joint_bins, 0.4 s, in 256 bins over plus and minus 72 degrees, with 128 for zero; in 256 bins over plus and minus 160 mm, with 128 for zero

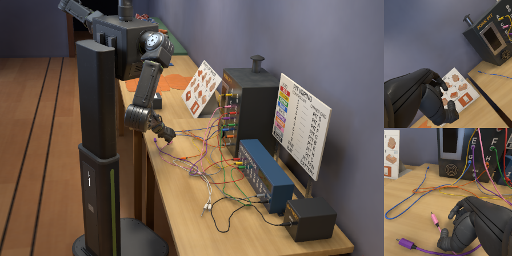R joints -41 20 -32 114 -47 -38 114, 226 -82 58, 25 53 -81, 81 -58 -13, 13, tips 14 21 91, 14 58 92, 6 36 62, -8 34 56, -18 33 51. L joints 24 107 -53 135 22 -6 63, 400 299 353, 29 -17 -94, -82 47 -34, 13, tips 14 -22 90, 14 -58 92, 5 -37 62, -8 -34 55, -18 -33 50. Torso joints 930. Base. Camera -1005 -1518 994, 64 65 -42, 73 -68 5

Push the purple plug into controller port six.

127 127 125 123 113 130 129 41 128 128 128 128 128 128 128 128 128 128 128 128 128 128 128 128 128 128 128 128 128 128 42 128 128 128 128 128 128 128 128 128 128 128 128 128 128 128 128 128 128 128
